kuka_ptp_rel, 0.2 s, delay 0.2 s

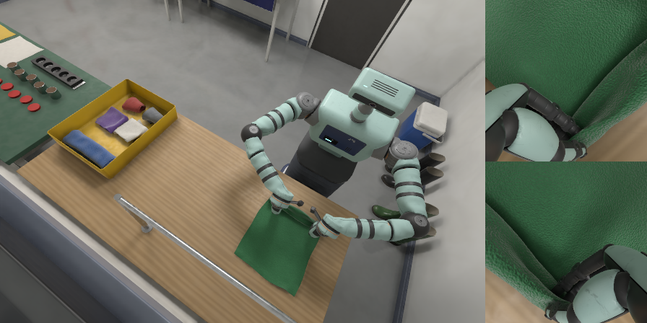R joints 92 45 -80 89 131 -103 95, 471 -89 851, -74 1 -67, 67 -1 -74, 6, tips 13 28 105, 18 47 106, 3 46 105. L joints 93 46 -82 90 131 -101 93, 469 91 851, -74 1 -68, -68 0 74, 5, tips 12 -28 105, 18 -45 106, 3 -47 105. Torso joints 178. Base. Camera 940 -118 1832, -48 -21 -85, -53 84 10

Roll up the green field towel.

R: PTP_REL {A1 0.46, A2 -4.82, A3 -1.97, A4 -11.57, A5 10.08, A6 -7.58, A7 -2.75}
R: GRIP(2.4)
L: PTP_REL {A1 0.38, A2 -4.96, A3 -1.78, A4 -11.55, A5 9.60, A6 -7.47, A7 -2.78}
L: GRIP(0.0)
